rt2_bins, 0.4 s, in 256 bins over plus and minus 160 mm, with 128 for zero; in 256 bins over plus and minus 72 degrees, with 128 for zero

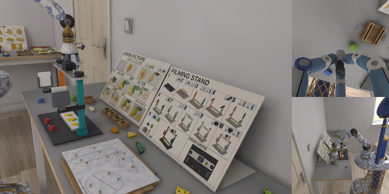R 520 36 159, 1 1 -100, -17 -99 -1, 14, tips 0 -15 145, 13 7 145, -13 8 145. Base. Camera 167 -1270 476, 51 79 -33, 85 -53 4

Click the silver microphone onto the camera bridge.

0 116 49 183 128 128 106 255 128 128 128 128 128 128 128 128 128 128 128 128
